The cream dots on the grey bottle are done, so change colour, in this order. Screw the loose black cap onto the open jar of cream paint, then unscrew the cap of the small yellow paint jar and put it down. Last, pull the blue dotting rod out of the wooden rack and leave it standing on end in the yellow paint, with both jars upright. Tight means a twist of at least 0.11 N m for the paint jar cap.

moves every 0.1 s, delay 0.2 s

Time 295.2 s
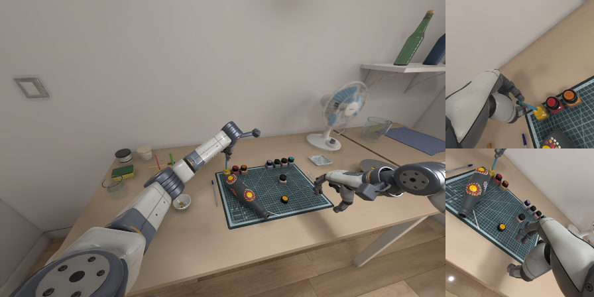C534 R583601323500600500469500595050t515514624i524579625m506579625r490540566l479539560e605558236 L506608389499600505523505403001t515464624i516442625m507456567r490458560l478459554e461578318

Lm500500502
Li500497500m500501505r500500502l500500502
Lr500500502
Lm500500504
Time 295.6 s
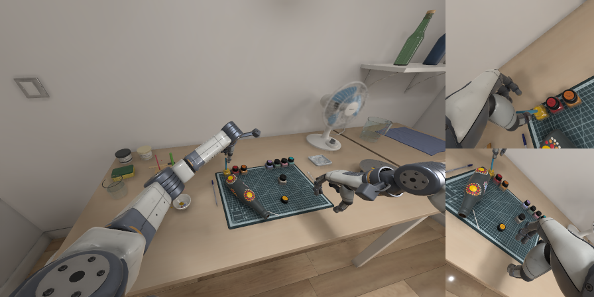C534 R583601323500600500469500595050t515514624i524579625m506579625r490540566l479539560e605558236 L506608389499600505523505403024t515480624i515426625m507456569r490458562l478459556e461578318

Lr500500502l500500501
Lr500501501
Lr500501501l500501501
Lr500501501
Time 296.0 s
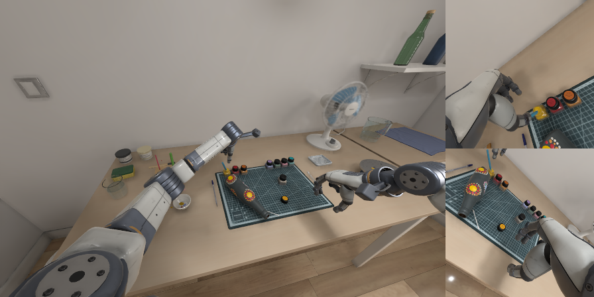C534 R583601323500600500469500595050t515514624i524579625m506579625r490540566l479539560e605558236 L506608389499600505523505403025t515481624i515425625m507456574r490458565l478459558e461578318

Ll501501502
Ll501501501
hold
hold
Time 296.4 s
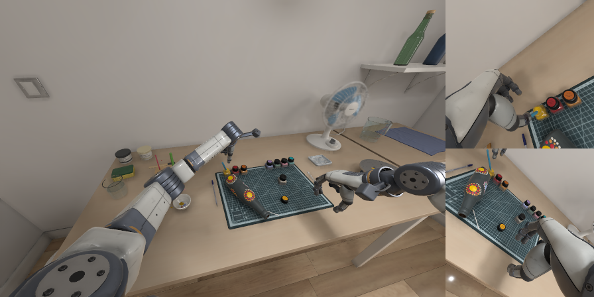C534 R583601323500600500469500595050t515514624i524579625m506579625r490540566l479539560e605558236 L506608389499600505523505403025t515481624i515425625m507456574r490460566l478460559e461578318

hold
hold
L500496500
L500491500
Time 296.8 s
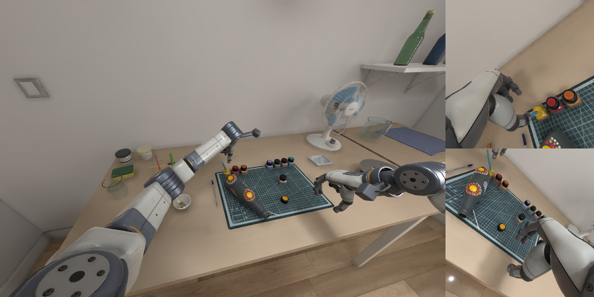C534 R583601323500600500469500595050t515514624i524579625m506579625r490540566l479539560e605558236 L506608389499600505523505403025t515481624i515425625m507456574r490460566l479461559e461578318

L500485500
L499480499e498490503
L496478495e494490503
L491476491
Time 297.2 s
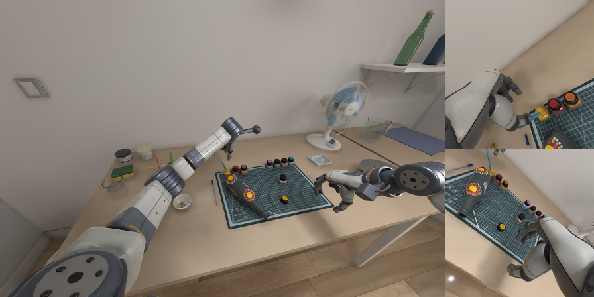C534 R584601323500600500469500595050t515514624i524579625m506579625r490540566l479539560e605558236 L506603389499600505523505403025t515481624i515425625m507456574r490460566l479461559e462577319

L484475486
L480474483
L478476481
L479478481
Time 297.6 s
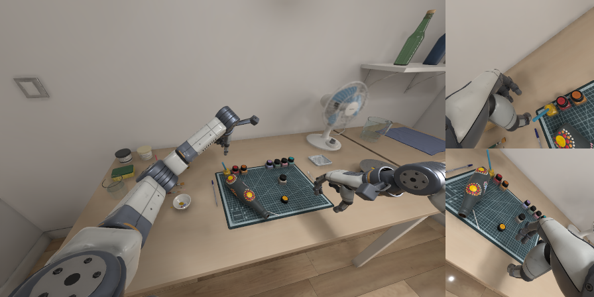C534 R586599322500600500470500595050t515514624i524579625m506579625r490540566l479539560e606556234 L504590383500600506522506403025t515481624i515425625m507456574r490460566l479461559e460571319

L484484486
L490490491
hold
L499499499
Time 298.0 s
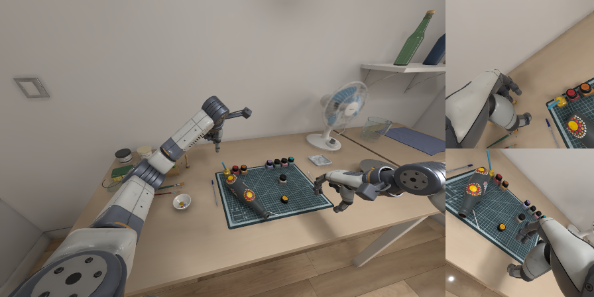C534 R584601324500600500469500595050t515514624i524579625m506579625r490540566l479539560e605558236 L493584377500600506523506403025t515481624i515425625m507456574r490460566l479461559e449572319

hold
hold
L501505500503500498500t500495500i500505500
L503510499507500497500
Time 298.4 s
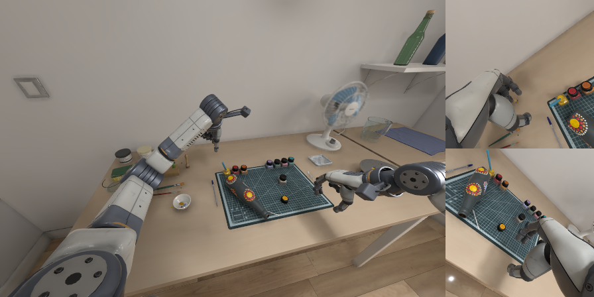C534 R583601323500600500469500595050t515514624i524579625m506579625r490540566l479539560e605557236 L492583376499600506523505403025t515481624i515425625m507456574r490460566l479461559e448571319

L505517497511500494500t500495500i500505500
L507524496515500492500
L508528496517500491500t500496499i500504499m500500498r500500498l500500498
L509529496518501491500t500498500i500503500m500501500r499500500l501500500
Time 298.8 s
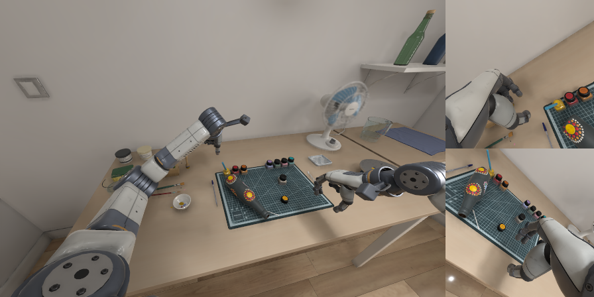C534 R583601323500600500469500595050t515514624i524579625m506579625r490540566l479539560e605557236 L494588376506598518524516404017t515476624i515430625m507456574r490460566l479461559e444575316

L508526497514501492500t500497499i500504499m500500498r500500498l500500499e482513484
L506523499510500494500t500499500i500501500m500500501r500500501l500500501
L505519503506500496500t500502500i500498500r500500501
L504516505503500498500
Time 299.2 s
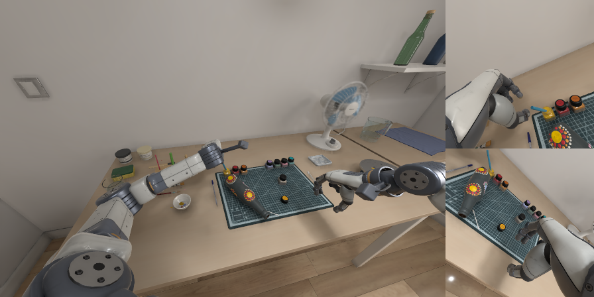C534 R583601323500600500469500595050t515514624i524579625m506579625r490540566l479539560e605558236 L498600375518590540526535410012t515473624i515434625m507456572r490460565l479461559e435583308

L503513506
L503512506
L502512506
L502511506
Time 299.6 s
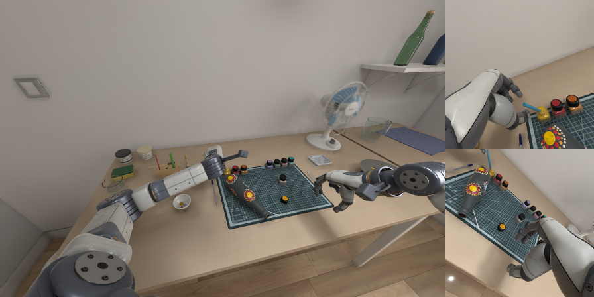C534 R584601323500600500469500595050t515514624i524579625m506579625r490540566l479539560e605558236 L500607378520587544527538412016t515475624i515432625m507456574r490460566l479461559e435587306

L502508504
L501505503
hold
hold
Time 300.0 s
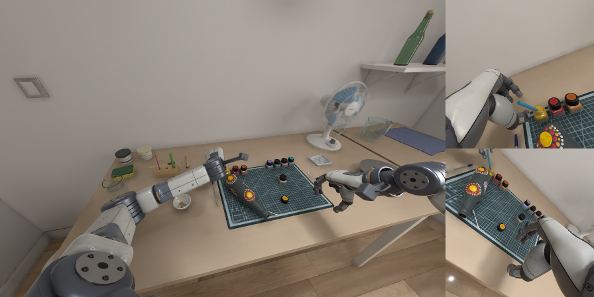C534 R586599322500600500470500595050t515514624i524579625m506579625r490540566l479539560e606556234 L504609379520588544526538411016t515475624i515432625m507456574r490460566l479461559e439587305

hold
Lt500496500i500503500
hold
Li500504500
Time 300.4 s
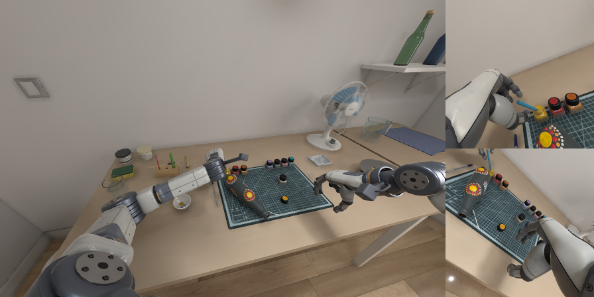C534 R584601323500600500469500595050t515514624i524579625m506579625r490540566l479539560e605558236 L500611380520588544527538412016t515475624i515432625m507456574r490460566l479461559e437589306

Lt500497500i500504500
Lt500497500
Li500504500
Lt500497500i500504500
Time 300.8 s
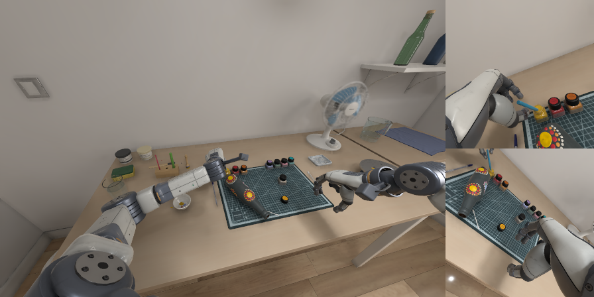C534 R583601323500600500469500595050t515514624i524579625m506579625r490540566l479539560e605558236 L500611380520587544527538412008t515470624i516437625m507456574r490460566l479461559e437589306

Lt500497500i500504500
Li500504500
Lt499502500i500504500
Li500504500
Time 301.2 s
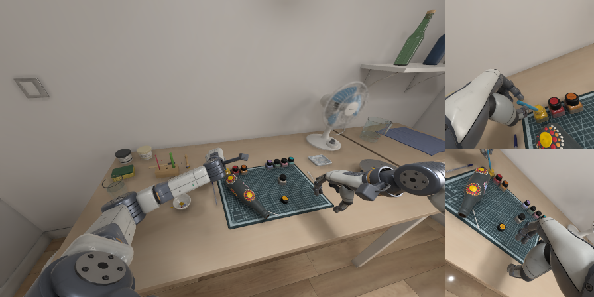C534 R583601323500600500469500595050t515514624i524579625m506579625r490540566l479539560e605558236 L500611380520587544527538412004t515467624i516440625m507456574r490460566l479461559e437589306

Li501505500
Li501505500
Li500505500
Lt500496500i500503499
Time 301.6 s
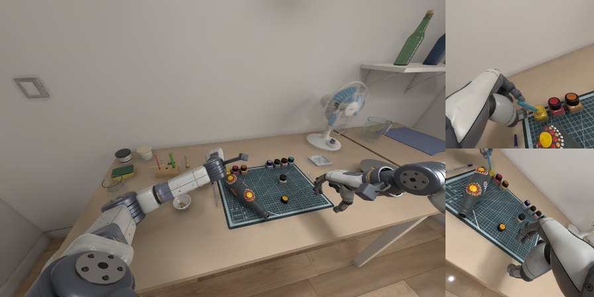C534 R583601323500600500469500595050t515514624i524579625m506579625r490540566l479539560e605558236 L500611380520587544527538412003t515469624i516445626m507456574r490460566l479461559e437589306

Lt501494499i501504498m500500498r500500498l500500498
Lm500500497r500500497
Ll501500497
Li500504499m500500497r500500497l501499498
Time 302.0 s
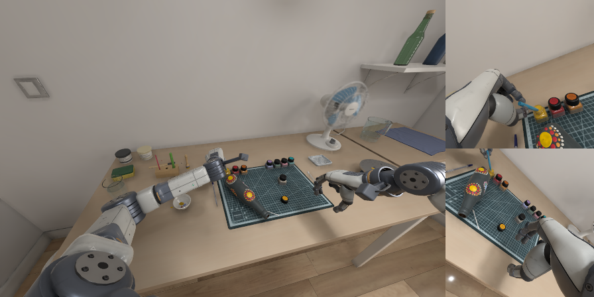C534 R583601323500600500469500595050t515514624i524579625m506579625r490540566l479539560e605558236 L500611380520587544527538412001t515467624i517448625m507456573r490460565l478461558e437589306

Lr500499498l501499498
Lm500500498r500499498
hold
hold
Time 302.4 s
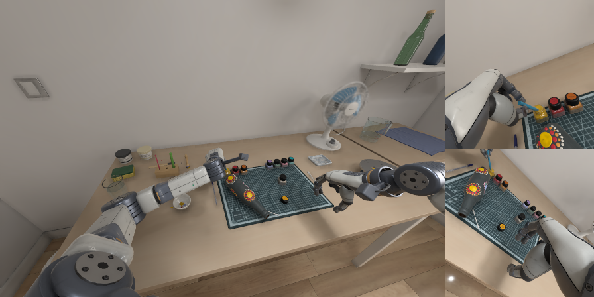C534 R583601323500600500469500595050t515514624i524579625m506579625r490540566l479539560e605558236 L500611380520587544527538412000t515467624i516447625m507456569r490459562l479460556e437589306

L500499501499500501500
L501497501497500502500
L502495504494500503500
L503494507491500504500
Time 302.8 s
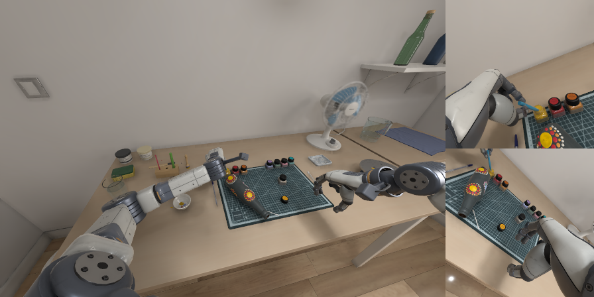C534 R583601323500600500469500595050t515514624i524579625m506579625r490540566l479539560e605558236 L500611380519588543527537411000t515467624i516448625m507456569r490459561l479460555e437589306

L504494509489500506500
L505495510488500507500
L507496512487500507500
L507497512487500506500
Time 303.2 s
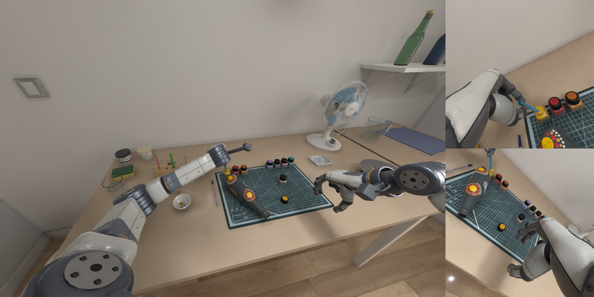C534 R584601323500600500469500595050t515514624i524579625m506579625r490540566l479539560e605558236 L502609383512595530525526407000t515467624i516448625m507456569r490459561l479460555e443587310

L506497511487500506500
L505497510488500506500
L504498508491500505500
L503499505495500503500
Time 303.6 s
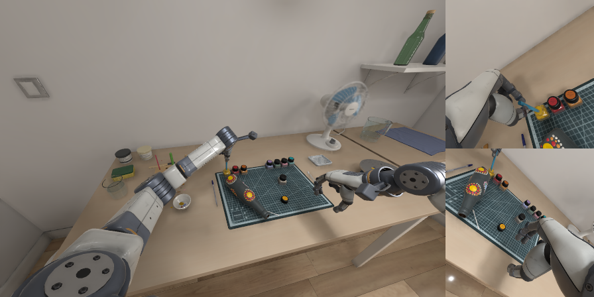C534 R584601323500600500469500595050t515514624i524579625m506579625r490540566l479539560e605557236 L504608387503599510523509403000t515467624i516448625m507456569r490459561l479460555e455582316

L501499502498500501500
hold
hold
Lt499497499
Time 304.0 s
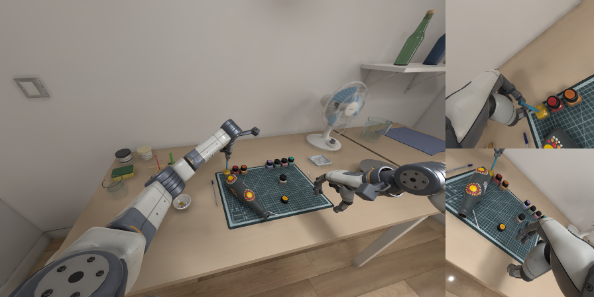C534 R584601323500600500469500595050t515514624i524579625m506579625r490540566l479539560e605557236 L505607389499600502522503403000t515467624i516448625m507456569r490459561l479460555e462578319

hold
hold
hold
hold
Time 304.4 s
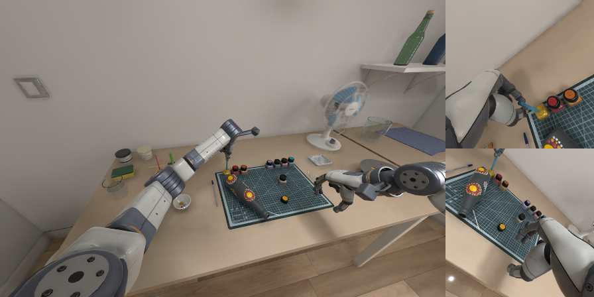C534 R583601323500600500469500595050t515514624i524579625m506579625r490540566l479539560e605558236 L505607389499600503522503403000t514467624i516448625m507456569r490459561l479460555e462578319

hold
hold
hold
Lt502496500
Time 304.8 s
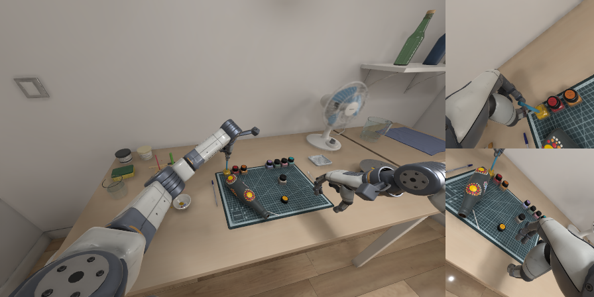C534 R584601323500600500469500595050t515514624i524579625m506579625r490540566l479539560e605558236 L505607389499600503523503403000t514467624i517448625m507456569r490459561l479460555e462578319

hold
hold
L500501501
L500502501501500499500
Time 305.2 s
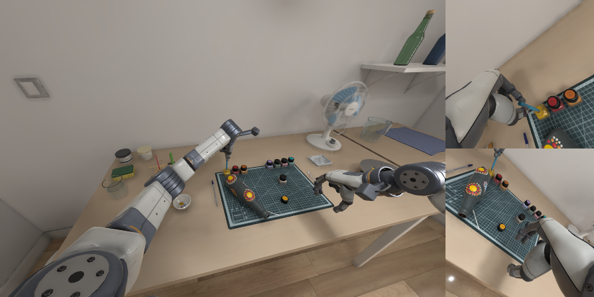C534 R584601323500600500469500595050t515514624i524579625m506579625r490540566l479539560e605558236 L505607389499600503523503403000t515467624i517448625m507456569r490459561l479460555e462578319

L500502501501500498500
L500502501501500498500
L500502501
hold
